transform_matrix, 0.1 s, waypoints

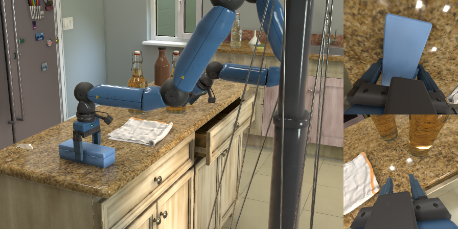R 364 -256 1011, 62 -25 -74, -38 -92 0, 46. L 560 283 944, 0 0 -100, -14 -99 0, 91. Base. Camera -286 1694 1579, 33 -90 -29, -94 -35 0
right matrix: 0.686 -0.380 0.620 0.364 -0.285 -0.925 -0.252 -0.256 0.670 -0.004 -0.743 1.011; gripper: 0.046
left matrix: 0.990 -0.139 0.000 0.560 -0.139 -0.990 -0.002 0.283 0.000 0.002 -1.000 0.944; gripper: 0.091
base: 0.000 0.000 0.000

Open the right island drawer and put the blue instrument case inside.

right matrix: 0.688 -0.374 0.622 0.365 -0.278 -0.927 -0.251 -0.256 0.670 0.000 -0.742 1.012
left matrix: 0.988 -0.154 -0.002 0.560 -0.154 -0.988 0.000 0.283 -0.002 0.000 -1.000 0.944; gripper: 0.043
